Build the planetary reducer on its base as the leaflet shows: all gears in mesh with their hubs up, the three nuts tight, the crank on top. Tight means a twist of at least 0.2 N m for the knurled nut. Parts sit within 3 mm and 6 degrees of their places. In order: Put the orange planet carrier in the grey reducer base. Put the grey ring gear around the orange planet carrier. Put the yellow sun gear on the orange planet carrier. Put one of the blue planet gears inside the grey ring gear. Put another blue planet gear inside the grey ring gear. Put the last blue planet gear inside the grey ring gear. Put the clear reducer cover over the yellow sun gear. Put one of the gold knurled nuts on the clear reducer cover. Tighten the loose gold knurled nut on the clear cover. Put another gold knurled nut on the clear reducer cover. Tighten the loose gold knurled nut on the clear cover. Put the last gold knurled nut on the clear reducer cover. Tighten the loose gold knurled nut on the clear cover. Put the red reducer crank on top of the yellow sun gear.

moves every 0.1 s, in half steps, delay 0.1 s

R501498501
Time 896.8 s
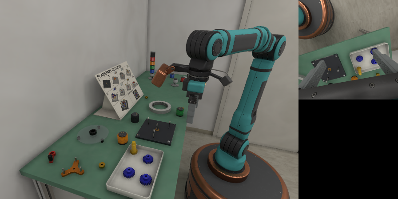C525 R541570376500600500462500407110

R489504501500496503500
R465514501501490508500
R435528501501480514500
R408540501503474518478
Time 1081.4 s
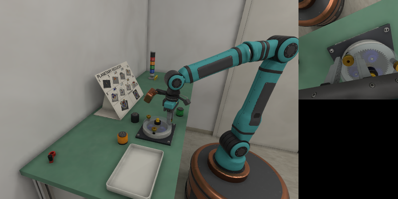C525 R533617437500600500466500406032

R501498501500366500500
R501498501500366500500
R501498501500364500500
R501498501497364500500
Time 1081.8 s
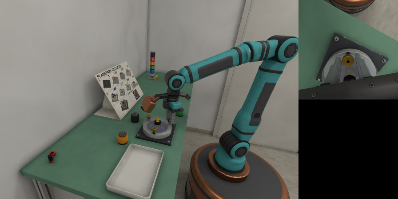C525 R533617437500600501538501407032

R503498500497366500500
R503498500499366499500
R501498499500366500500
R500498500500364500500
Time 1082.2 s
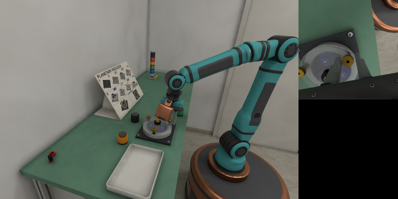C525 R533618437500600500594500466032

R501498501500364500500
R501498501500366500500
R503498500501366499500
R501498499501366499500
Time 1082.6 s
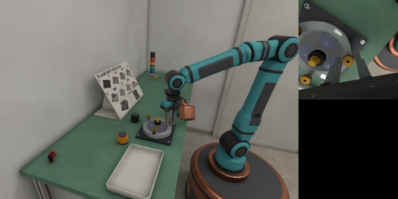C525 R533617438499600500583501556032

R501498499501364499500
R501498501500372500500
R501498501500412500500
R503498500501456499500
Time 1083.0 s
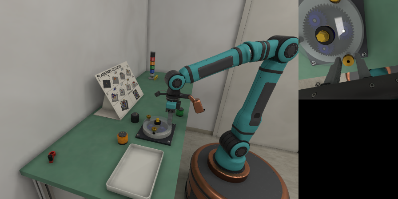C525 R533618437499600500517500599032

hold
hold
hold
R501498501500502500468
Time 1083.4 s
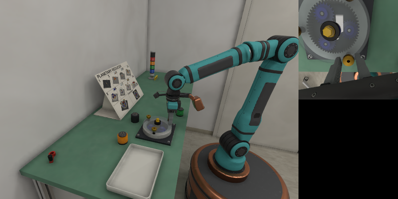C525 R533618437500600500506500600032

hold
hold
hold
R500498500499508501500
R500498500499546501500
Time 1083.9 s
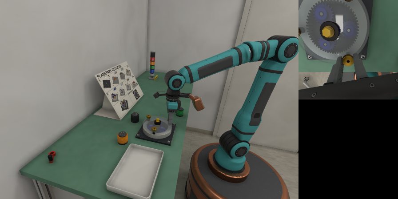C525 R533618437500600500506500600024

R500498500500590500500
R501498501500622500500
R501498501499632501500
R501498501500636503500
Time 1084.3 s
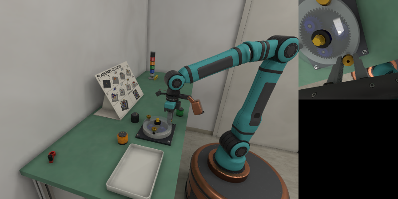C525 R533618437501600500548499588024

R501496501501636501500
R501496501501636501500
R501496501500636500500
R501496501501636501500
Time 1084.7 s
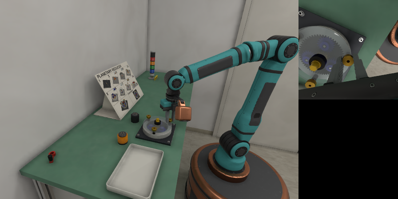C525 R533618437501600500594499533024

R501496501501636501500
R503496500501636501500
R503496500501636501500
R503496500501636501500
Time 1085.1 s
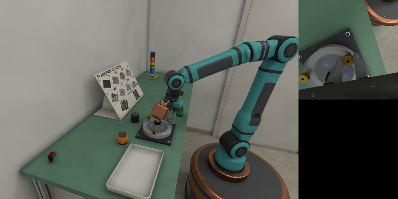C525 R533618437501600500582499443024

R503496500501636501500
R503496500501634501500
R503496500501634501500
R503496500501634501500
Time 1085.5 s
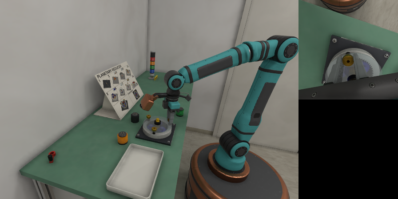C525 R533618437500600500512499401024

R503496500501636501500
R503496500501636499500
R503496500501634499500
R503496500501634499500
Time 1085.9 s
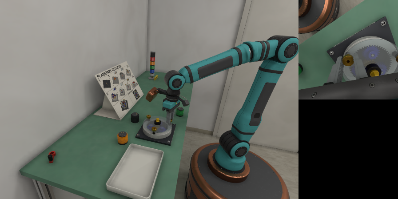C525 R533618438500600500435500424024

R503496500501634499500
R503496500500636500500
R503496500500636500500
R503496500500636500500
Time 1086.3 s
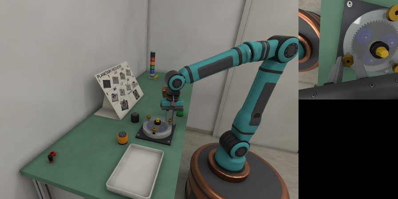C525 R533618438499600500400499498024

R503496500500634500500
R501496499500634500500
R501496499500626500500
R501496499500588500500
